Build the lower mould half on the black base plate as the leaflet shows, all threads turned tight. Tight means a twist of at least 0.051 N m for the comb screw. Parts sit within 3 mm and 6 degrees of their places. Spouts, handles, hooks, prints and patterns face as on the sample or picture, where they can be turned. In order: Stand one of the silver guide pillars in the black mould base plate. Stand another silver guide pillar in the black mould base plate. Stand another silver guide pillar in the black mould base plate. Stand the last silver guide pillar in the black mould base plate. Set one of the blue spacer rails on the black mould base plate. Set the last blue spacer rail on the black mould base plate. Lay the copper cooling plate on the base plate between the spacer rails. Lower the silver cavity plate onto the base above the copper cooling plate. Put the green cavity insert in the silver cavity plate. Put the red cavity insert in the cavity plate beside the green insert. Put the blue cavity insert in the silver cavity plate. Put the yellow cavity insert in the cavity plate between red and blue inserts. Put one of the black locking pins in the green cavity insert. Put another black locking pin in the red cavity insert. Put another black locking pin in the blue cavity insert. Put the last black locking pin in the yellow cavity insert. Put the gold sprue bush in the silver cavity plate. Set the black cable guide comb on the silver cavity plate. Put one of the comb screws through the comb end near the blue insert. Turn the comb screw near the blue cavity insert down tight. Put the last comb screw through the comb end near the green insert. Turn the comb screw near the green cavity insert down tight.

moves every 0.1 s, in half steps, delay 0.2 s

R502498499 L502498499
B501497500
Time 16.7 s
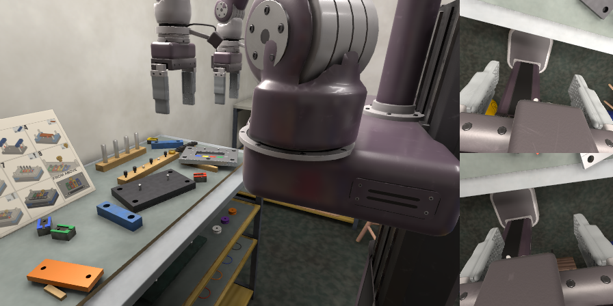C521 R495543455500600501539500592094e529429429 L467538400500600500538500592094e494432359

B503489498
B507477497
L502500506 B510466496
B513457494
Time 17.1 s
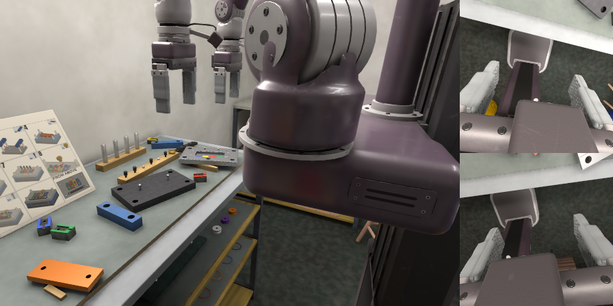C521 R496542457500600501539499592094e529430432 L467537403500600500539500592094e494432361

B515449493
B517443492
B517440492
R502498496 B518439492
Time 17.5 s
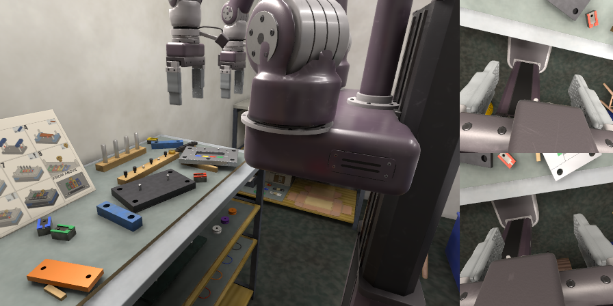C521 R500543480500600501541500591094e532430451 L470538426500600500540500591094e496432381

B518439492
B517442492
B515448493
B513455494
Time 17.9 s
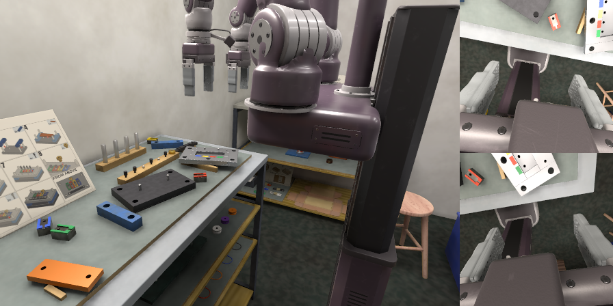C521 R506543509500600500543500590094e538429479 L475538456500600499543500590094e500432410

B511464495
B508474496
B504485498
L500498492
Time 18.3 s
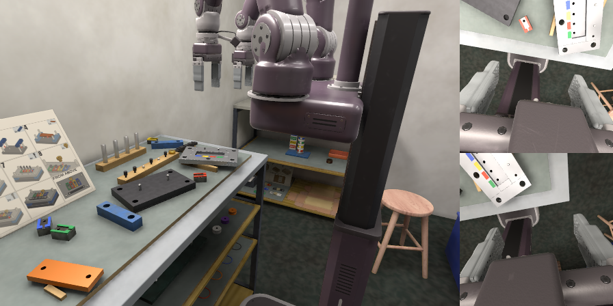C521 R511543529500600500545500589094e543429499 L479538477500600499544501590094e503432431

hold
hold
hold
hold
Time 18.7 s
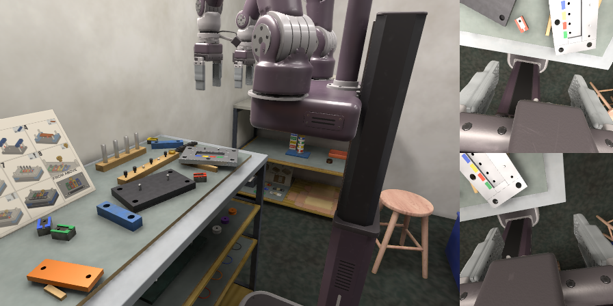C521 R512542530500600501545500589094e544429503 L480537478500600500544500590094e504432435

hold
hold
hold
hold
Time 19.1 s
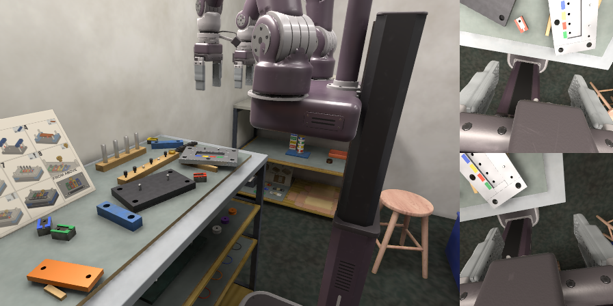C521 R512543531500600500545500589094e543430504 L480538479500600499544501590094e504432435

R501500496 L501500496
R501508499e500510500 L501510499e500510500
R501522499e501524499 L501522499e500524500
R501536499e500536500 L501534499e500536500
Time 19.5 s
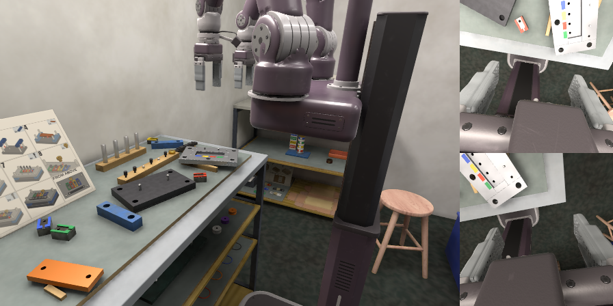C521 R512543531500600501545500589094e543430504 L480538479500600500544500590094e504432435

R500544497e496542504 L500546497e497542503
R500548497e494544506 L500550497e497544506
R500542497e497542503 L501542496e499542501
R503538497e501540499 L503538497e501540499
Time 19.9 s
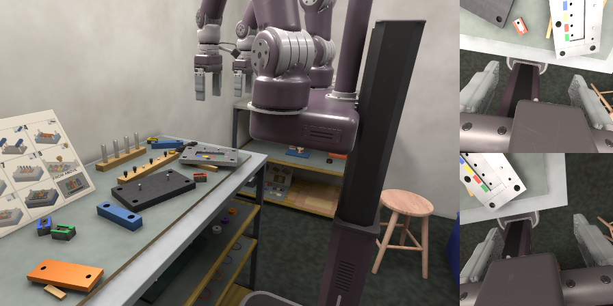C521 R512552531500600500545500589094e543437504 L479547479500600499544500590094e504440436

R503536497e501540499 L503536497e501540499
R503536497e501540499 L503538497e500540500
R501538499e500540500 L501538499e500540500
R500540497e500540500 L500538497e500540500
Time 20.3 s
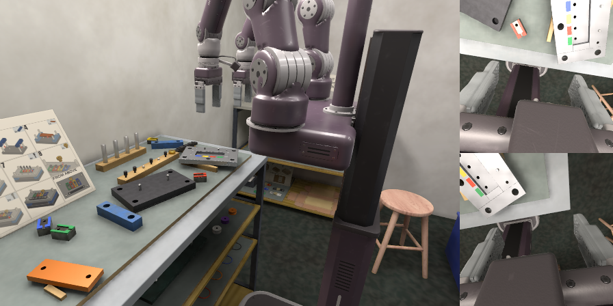C521 R512561531500600501545500589094e542446504 L480556479500600499544500590094e504449436

R500538497e500540500 L500538497e500540500
R501536499e501538499 L501538499e500540500
R503538497e501540499 L501538499e500540500
R503534497e503538497 L503534497e501538496
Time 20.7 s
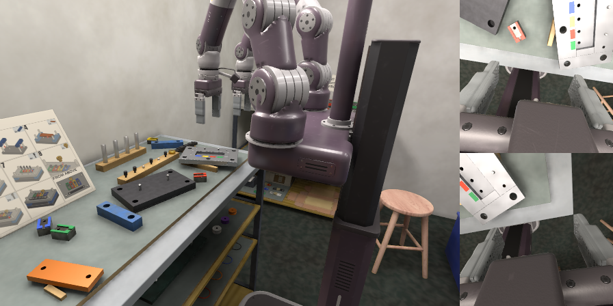C521 R512570531500600501545500589094e542455504 L479565479500600499544500590094e504458436

R500522497e507532493 L501522496e504532493
R500508497e506518494 L500508497e503518494
hold
hold
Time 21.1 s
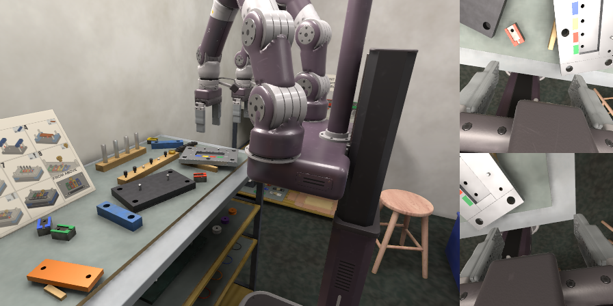C521 R512577531500600500545500589094e543463504 L480572479500600499544500590094e504466436

hold
hold
R508498514501500504476 L479502501503498503460
R517494537504500510500 L452506503503496506460
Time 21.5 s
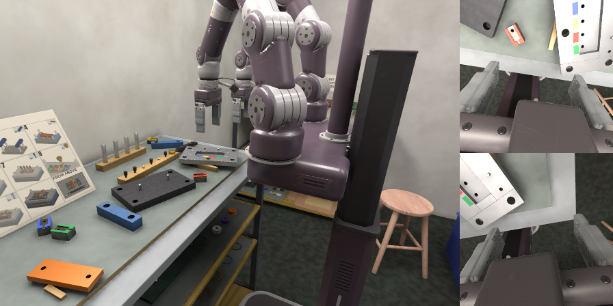C521 R512577531500600501545500589094e543464503 L479571479500600499544500590094e504466435

R525490562508500517500 L419510507504496510460
R532488581511500523500 L392514511507494516482
R538486589514500526500 L380514512508492517500
R536486588513500524500 L376514511507492518500
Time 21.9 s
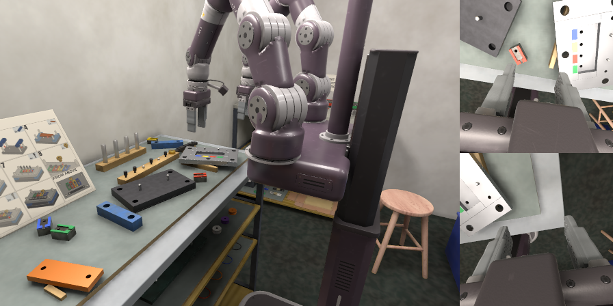C521 R516575541490599504545501589070e547463505 L466573480495600502542500591046e500468437

R528488568511500517500 L373514511507492518500
R518492544508500511500 L373514511507492518500
R510494521506500506500 L373514511508492520500
L373514511508492520500
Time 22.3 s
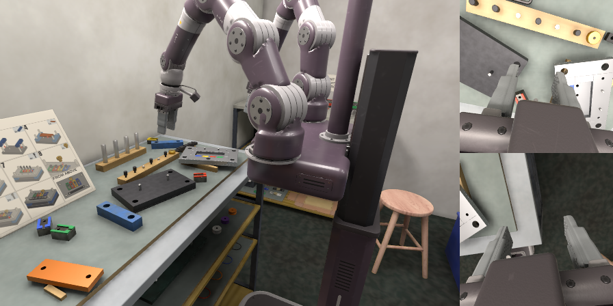C521 R523573558475596512545501589070e554464510 L439577483483598506536500593046e488476440

L371514509507492518500
L373512511506492520500
L376512511506492520500
L384512511507492518500
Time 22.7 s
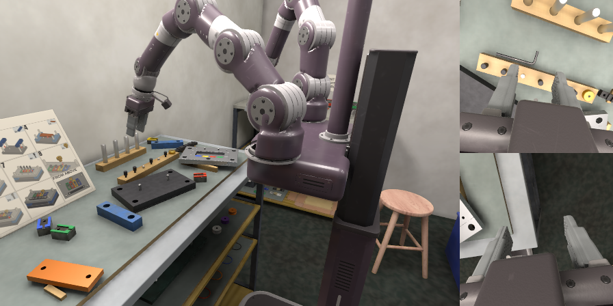C521 R523573560474596513545500589070e555464510 L411580486471595509531500595046e475487443

L411510507504494516500
L442504504503496511500
L473500501
L493498499501500504500
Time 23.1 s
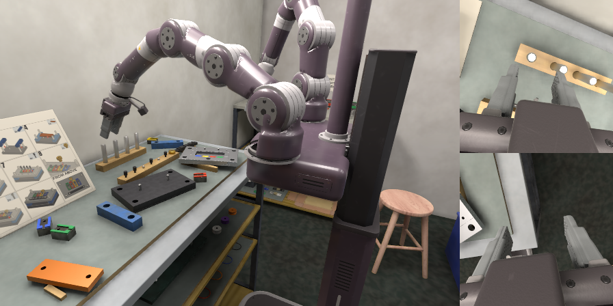C521 R523573560474596513545500589070e555464510 L389583488460591510526500597046e464502445

hold
hold
hold
hold
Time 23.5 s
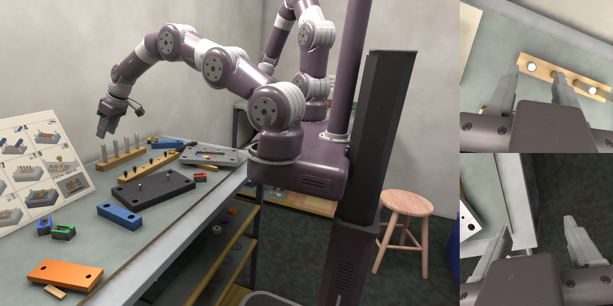C521 R524573560474596513545500589070e555464510 L386583488458590511525500597046e463504445

hold
R501498496 L501496496
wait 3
L496518499
L490538496
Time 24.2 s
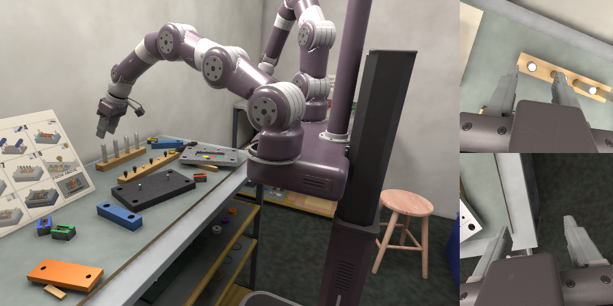C521 R523573559474596513545500589070e555464510 L386583488458590511525500597046e463504445

L484556496
L483560497501498501482
L489550497
L493534499
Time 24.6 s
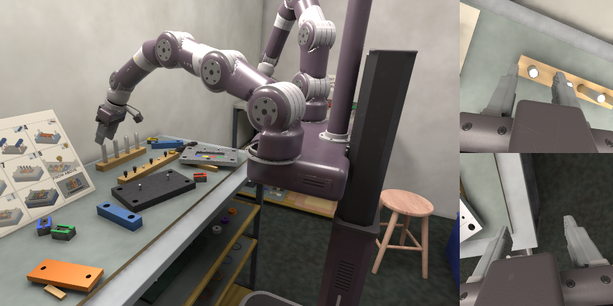C521 R523573559474596513545500589070e555464510 L384590487458590511525500597046e461510446

L497516500
hold
hold
L503498497500500500480
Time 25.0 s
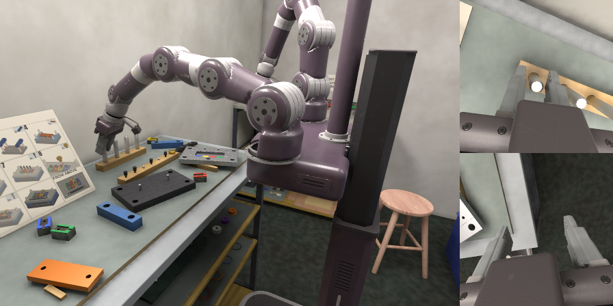C521 R523573559474596513545500589070e555464510 L382599488458590511525500597028e459518446

hold
hold
hold
hold
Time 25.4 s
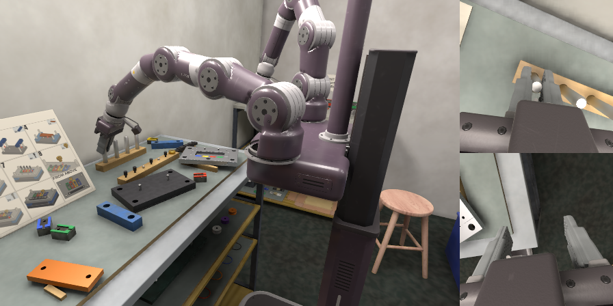C521 R523573559474596513545500589070e555464510 L382599488458590511525500597015e459518446

hold
L500478497
L500458497
L503442497
L509442489
L523462469500502500500
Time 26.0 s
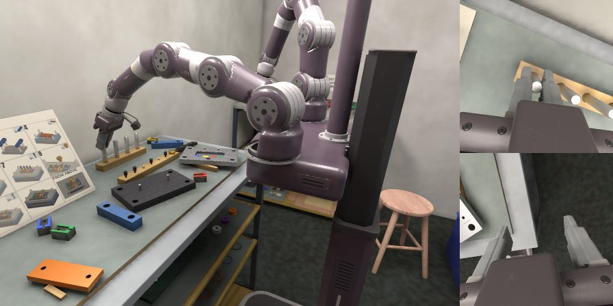C521 R523573559474596513545500589070e555464510 L382593487458590511525500597015e459515446

L540486444
L558498420500504500500
L570502403
L575504397500504497500
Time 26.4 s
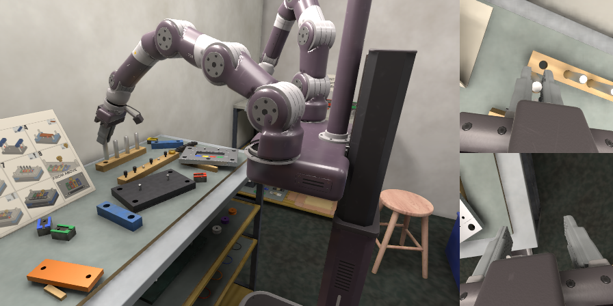C521 R523573559474596513545500589070e555464510 L388587479457590511526500597015e463502442

L575504397500506497500
L571504398499506499500
L567504405
L554504427499502499500
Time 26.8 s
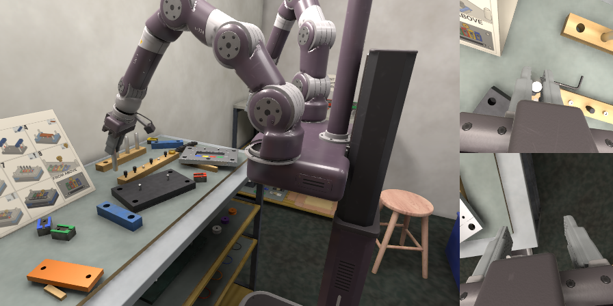C521 R523573559474596513545500589070e555464510 L404588458458590514530499595015e469486430

L538504451499502499500
R501498499 L518502476
L506500492
hold
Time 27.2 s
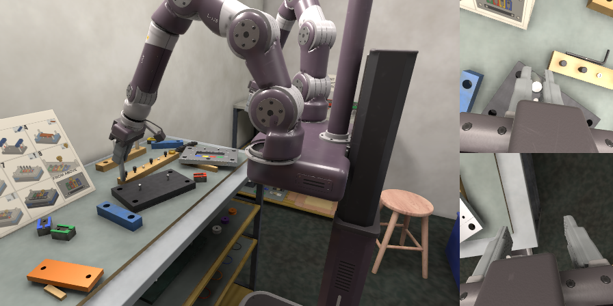C521 R524573559474596513545500589070e555464510 L414589444459590514532500595015e475480422

hold
L496500484
L492506472
L492512472
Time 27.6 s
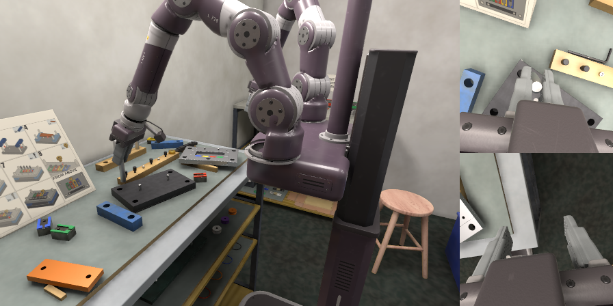C521 R523573559474596513545500589070e555464510 L414589443459590514532500595015e475480421

L494514480
L497516489
L500516497501500501500
L503520500
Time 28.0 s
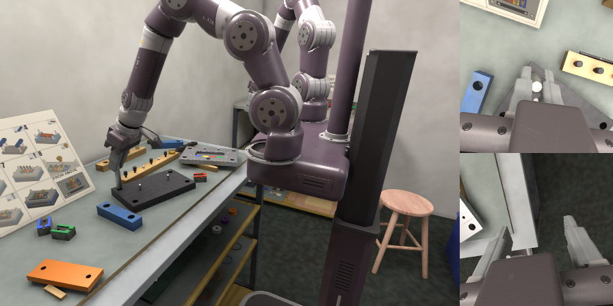C521 R523573559474596513545500589070e555464510 L412593438459590514532500595015e472482419

L500526497
L500536497
L500540497
L500538497
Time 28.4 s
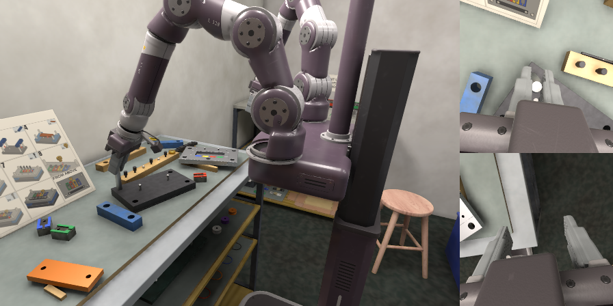C521 R524572559473595513545500589070e555464510 L413595438457589515532499595015e472485419

L500532497
hold
hold
L500534497499500493500
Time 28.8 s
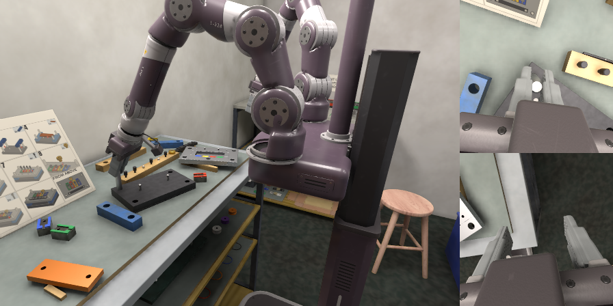C521 R524573559473595513545500589070e555464510 L413596439457589515532499595015e473487418

L500542497497500492500
L503540497
L503532497
hold
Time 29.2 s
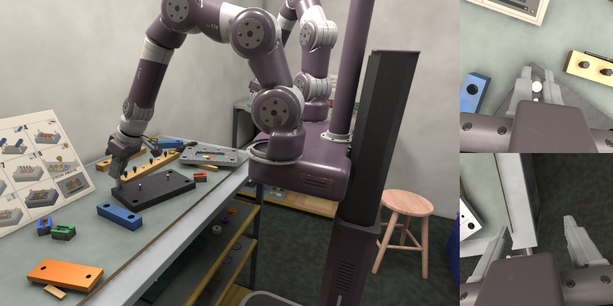C521 R524573559473595513545500589070e555464510 L412598439458590515532500595015e471488419

hold
L503514497
L503502497499500493519
L503500497
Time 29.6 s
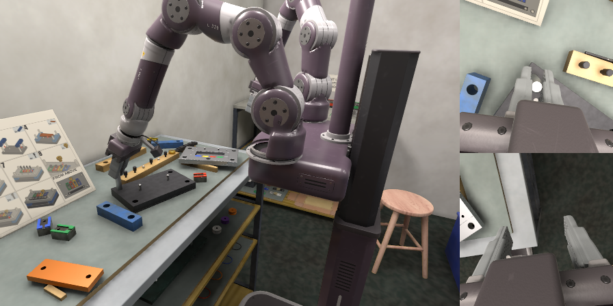C521 R524573559473595513545500589070e555464510 L412598439458590514532500595015e471488419

hold
hold
hold
hold
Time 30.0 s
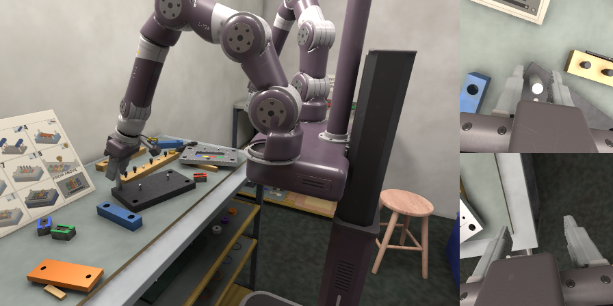C521 R523572559474596513545500589070e555464510 L412598438461591514532499595034e469486420

hold
hold
hold
hold
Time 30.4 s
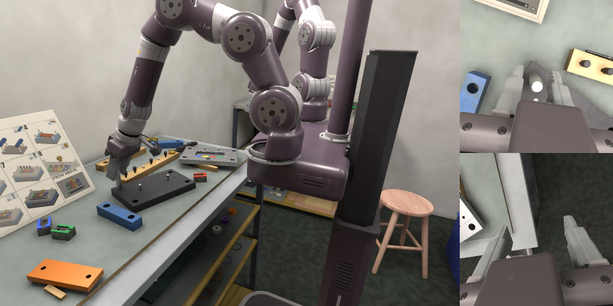C521 R523573559474596513545500589070e555464510 L413598438461591514532499595034e469486420

hold
L501498499
Le496498501
L500494497
L500476497
